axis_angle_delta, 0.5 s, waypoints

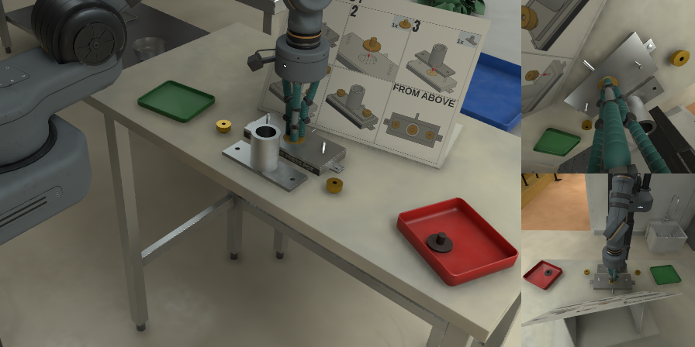R 620 -82 37, 0 0 -100, 0 -100 0, 12. Base. Camera -226 -688 722, 61 50 -61, 66 -75 4

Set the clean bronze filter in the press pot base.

position: 0.0 0.0 -0.1; rotation: 0.50 0.83 0.23 0.1; gripper: 2.4
base: 0.0 0.0 0.0
